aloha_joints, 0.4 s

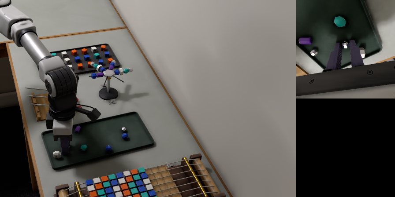R joints -45 84 101 130 102 85 -60, 579 -128 19, 0 0 -100, -43 -90 0, 19. Torso joints 642. Base. Camera 279 -969 930, 43 64 -64, 86 -50 7
[-0.785, 1.467, 1.764, 2.260, 1.774, 1.485, -1.047, 0.17, 0.642, 0.000, 0.000, 0.000]

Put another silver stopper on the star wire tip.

[-0.785, 1.467, 1.764, 2.260, 1.774, 1.485, -1.047, 0.00, 0.642, 0.000, 0.000, 0.000]
